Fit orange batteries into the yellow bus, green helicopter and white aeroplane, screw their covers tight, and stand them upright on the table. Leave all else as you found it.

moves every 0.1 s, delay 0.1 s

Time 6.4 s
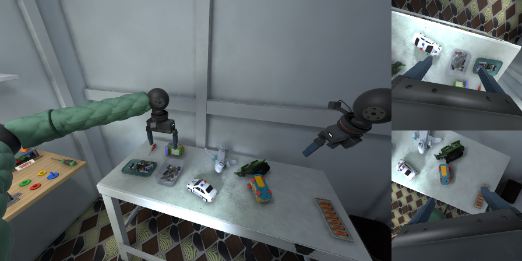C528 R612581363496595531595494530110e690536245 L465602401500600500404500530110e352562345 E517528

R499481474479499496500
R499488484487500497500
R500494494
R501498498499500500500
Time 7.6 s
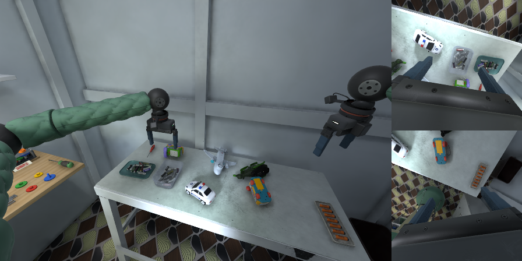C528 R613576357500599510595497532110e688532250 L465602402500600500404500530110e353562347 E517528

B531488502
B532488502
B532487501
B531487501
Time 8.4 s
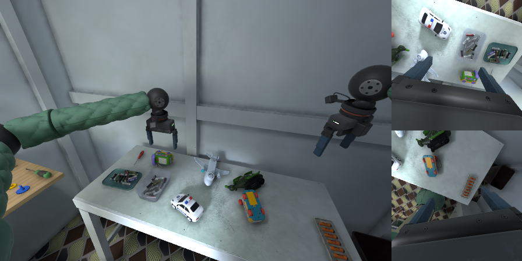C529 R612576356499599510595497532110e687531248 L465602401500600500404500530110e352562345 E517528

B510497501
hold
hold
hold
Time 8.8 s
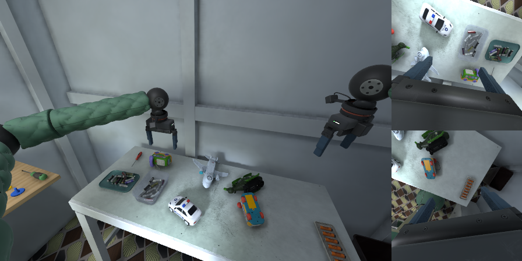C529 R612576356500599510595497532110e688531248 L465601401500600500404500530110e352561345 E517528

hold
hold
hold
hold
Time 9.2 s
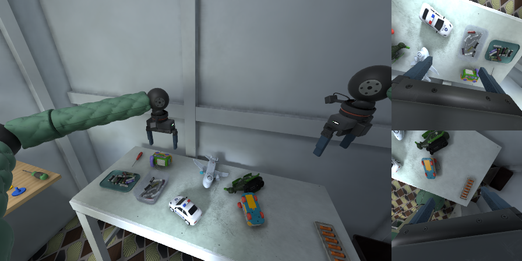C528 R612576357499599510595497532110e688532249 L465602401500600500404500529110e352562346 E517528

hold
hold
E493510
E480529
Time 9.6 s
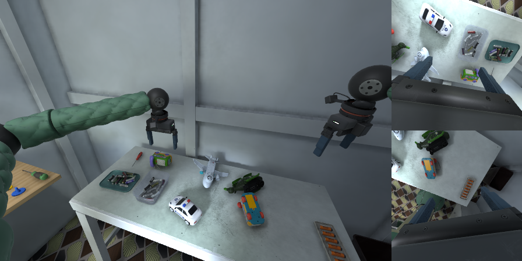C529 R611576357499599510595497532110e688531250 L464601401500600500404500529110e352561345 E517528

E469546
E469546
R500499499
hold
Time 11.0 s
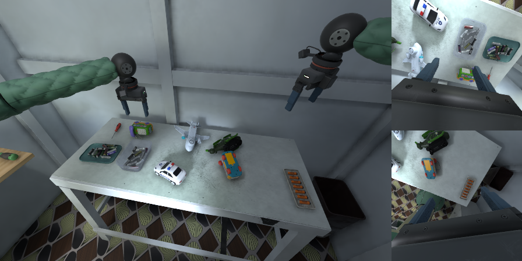C540 R594572371498599510590497544110e683527275 L431606406500600499401500513062e336560323 E509539

L462528534501497500500e501507501
L461529534501497500500
L461528533501497501500
L462528533501497501500
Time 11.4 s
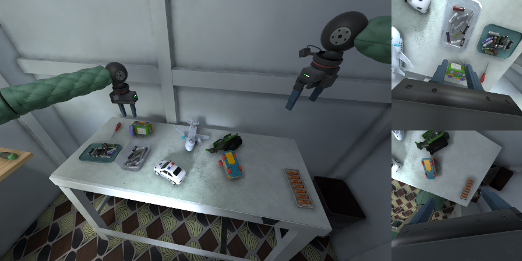C540 R594571371498599510590497544110e683527275 L415618421500600499400500509042e335563322 E509539

L462529534501496500500
L462529533501496500500e510510511
L461529534501497501500e512509513
L462528534501497501500e515509517
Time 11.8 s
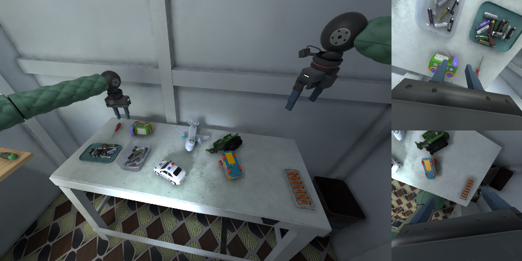C540 R594572371498599510590497544110e683527275 L397633436500600499400500504042e337567324 E509539

L463528534501497500500
L462528535501497500500
L463528534501497500500
L463527533501496501500
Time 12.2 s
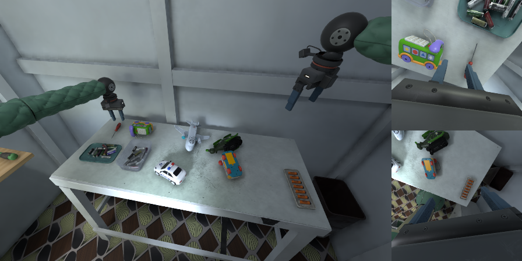C540 R594571371498599510590497544110e683527275 L381646451501600499400501499042e343572330 E509539

L465525531501497501500
L474519524501498501500
L482513517e524508521
L491505508501499501500
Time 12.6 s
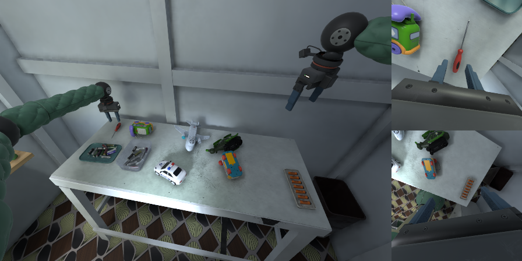C540 R594572371498599510590497544110e683527274 L368656462500600499400500495042e352576337 E509539

hold
hold
hold
hold
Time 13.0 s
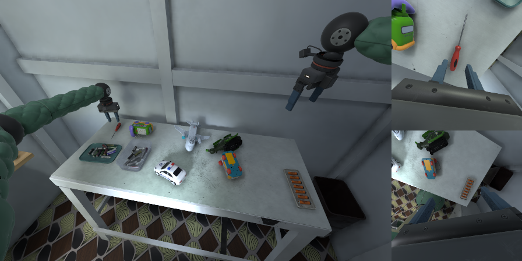C540 R594571371498599510590497544110e683527275 L368656463500600500400500495042e352576338 E509539

hold
hold
L502496499
hold
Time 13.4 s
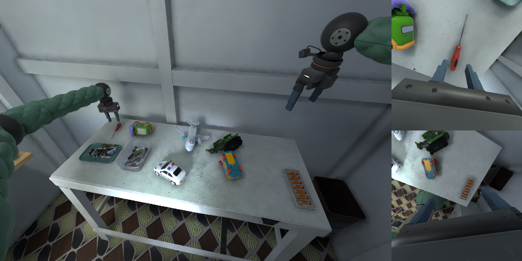C540 R594572371498599510590497544110e683527274 L368656463500600500400500495042e352576338 E509539

hold
hold
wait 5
L500497498
hold
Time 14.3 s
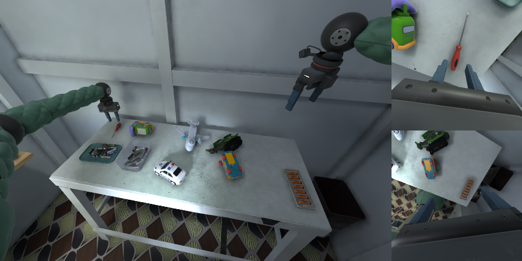C540 R594572371498599510590497544110e683527275 L368656463500600500400500495042e352576338 E509539

L501497498
hold
hold
L501509499
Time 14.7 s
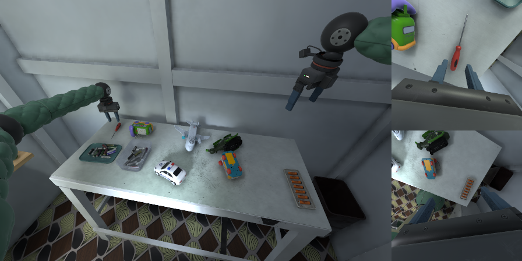C540 R594571371498599510590497544110e683527275 L368655462500600500400500495042e352576338 E509539

L502520499500501499500
L502526499
L501527499500501500500
L502523499
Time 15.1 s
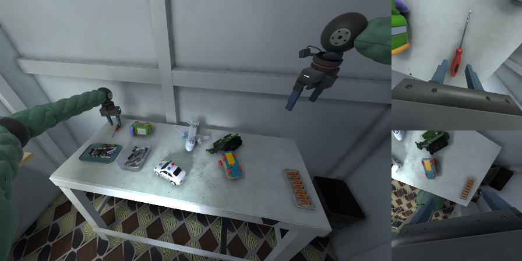C540 R594572371498599510590497544110e683527275 L368666463501600500400501496042e354581339 E509539

L501516498
L501507498
hold
hold
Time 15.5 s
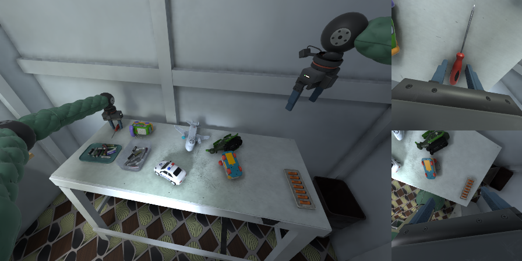C540 R594571371498599510590497544110e683527274 L369671462500600500400500497042e356583340 E509539

L500498499500500500460
L500498499500500500460
L501498499500500500460
L501498499500500500470
hold
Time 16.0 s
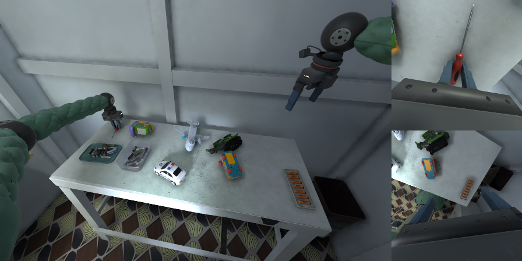C540 R594572371498599510590497544110e683527275 L369671463501600500400501497021e356583340 E509539

hold
L500497498
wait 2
L501498499
hold
L501495499
L501483499e506493505
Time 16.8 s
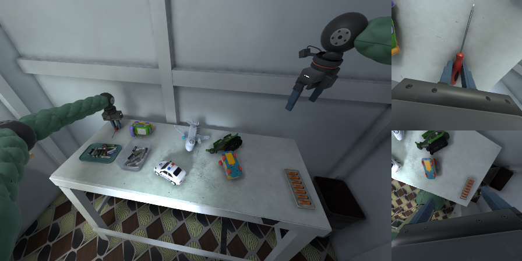C540 R594572371498599510590497544110e683527274 L369671463501600500400501497021e356583340 E509539

L500468499501502500500
L500450499501506500500
L501441498500511500500
L501435499500515500500
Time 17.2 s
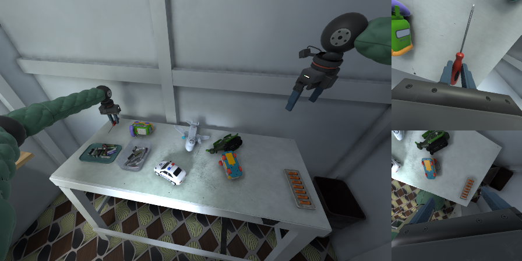C540 R594572371498599510590497544110e684527274 L368653463501600501400500506021e351575337 E509539

L504438497499518500500e502478506
L518447489499521500500
L534462479500522500500
L547480470500522500500
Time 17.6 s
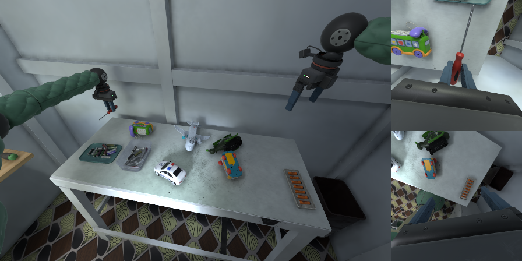C540 R594572371498599510590497544110e683527274 L376632458500600500406500535021e346567334 E509539

L552492466500521500500e495499495
L555499466500519500500e499502499
L556499465500519500500e501503501
L556499465499519500500e504503504
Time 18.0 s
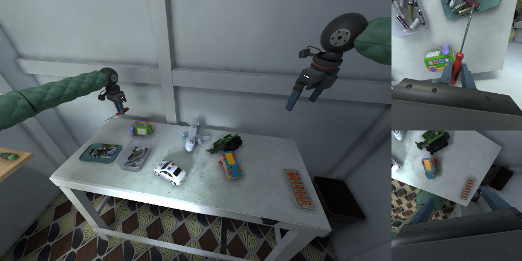C540 R594572371498599510590497544110e683527275 L398630444500600501421499561021e342566330 E509539

L557499465499520499500e505503505
L557499465500520499500e507505507
L557499464500520500500e510504511
L556499465499519500500e512503513
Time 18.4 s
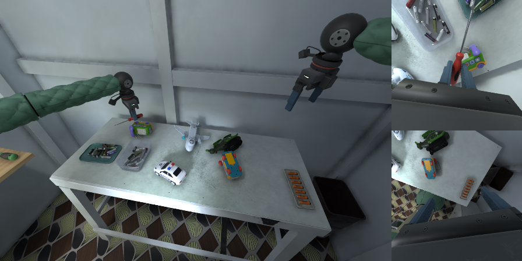C540 R594572371498599510590497544110e683527275 L422630429499600501443499582021e342566330 E509539

L556499466499519500500
L557499465500520499500
L556500464500520499500
L556499465500519500500e521505520
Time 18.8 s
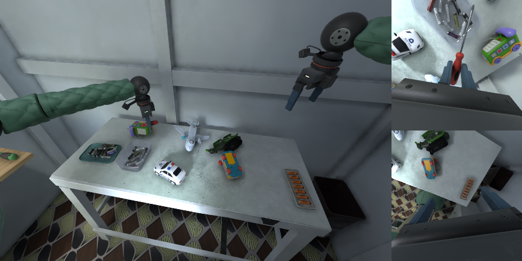C540 R594572371498599510590497544110e683527275 L445630415500600501468499595021e347568335 E509539

L556498465500519500500e525503523
L554498466499519500500e527504524
L555499465499520500500e530508525
L555498465500519500500e531506525
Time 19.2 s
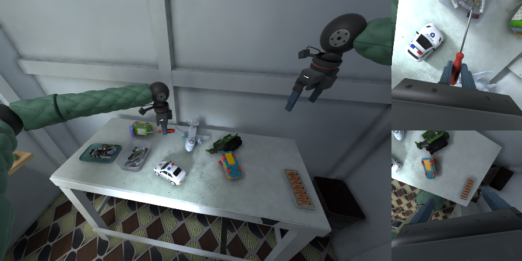C540 R594572371498599510590497544110e683527275 L469630400499600500497500600021e356569344 E509539

L554498465500519499500e534507525
L553499466500519500500e537506526
L553499466500519500500e540507526
L555498465500520500500e545505527
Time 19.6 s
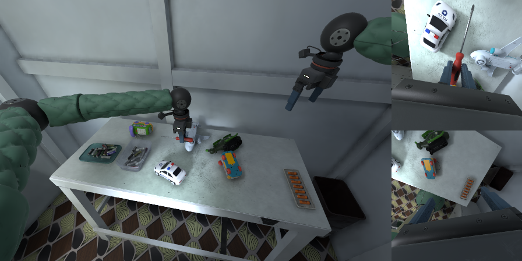C540 R594572371498599510590497544110e683527275 L493630385499600501526499596021e371571354 E509539

L553498466499519500500
L554499465499520500500
L554499465500520499500
L554499465500519499500e554505521
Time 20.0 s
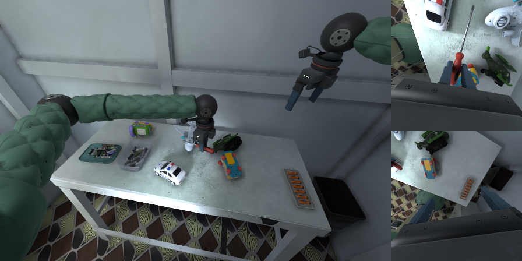C540 R594572371498599510590497544110e682527275 L516630371499600500553500585021e391573364 E509539

L553499465500519500500e556504519
L552498466500519500500e558503517
L552498466500519499500
L553499466500519499500
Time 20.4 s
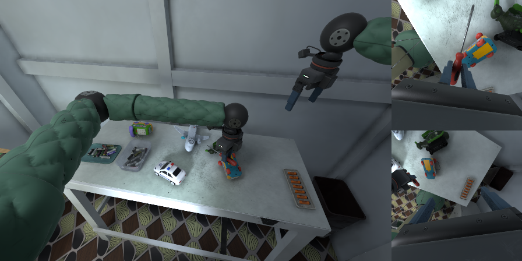C540 R593571371498599510590497544110e682527275 L540630356499600501575500566021e415573372 E509539

L553498466500519500500
L554499465500520500500
L553498466500519500500e563501502
L553498465500520499500e563500499
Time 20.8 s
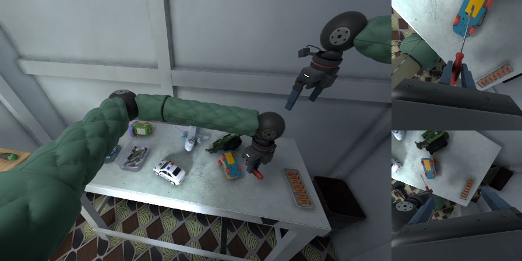C540 R593572371498599510590497544110e682527275 L563630341499600501591501541021e442574374 E509539

L553500466500520499500
L547511469500521499500
L539524474500522500500
L521541485500521500500
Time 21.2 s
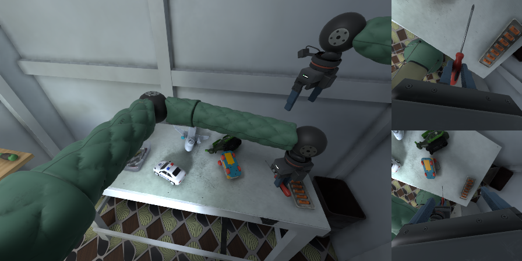C540 R593572371498599510590497544110e681527276 L583635329499600501599501511021e466576372 E509539

L507556494500520499500
L498560500500517499500
L497554500500513500500e502524494
L499542499500507500500
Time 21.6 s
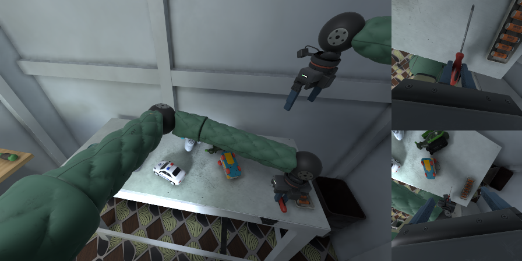C540 R593572371498599510590497544110e681526276 L585660327499600501599501485021e469587369 E509539

L500532499500503500500
L499516500
hold
L498498499500500499500
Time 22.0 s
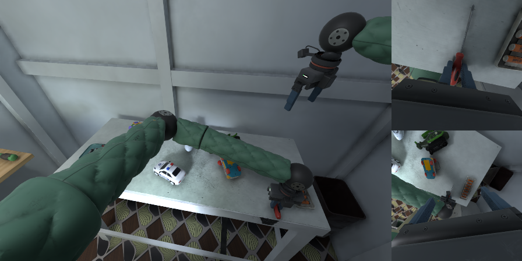C540 R593572371498599510590497544110e681527276 L585669327499600500598501483021e469592368 E509539

hold
hold
L499500500
L498503500
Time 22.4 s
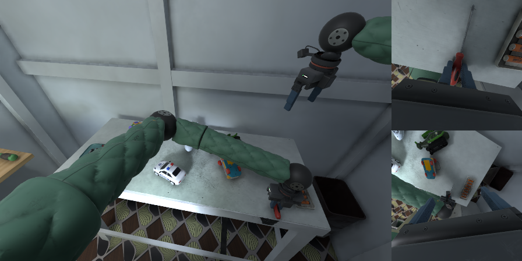C540 R593572371498599510590497544110e681527276 L585669327500600500598501482021e468592368 E509539

L498504500
L498504500
L497504500
hold
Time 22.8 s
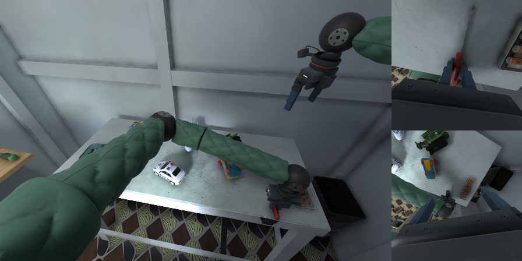C540 R593572371498599510590497544110e681527276 L585672328500600500598501483021e468593368 E509539

hold
L500498499
hold
hold
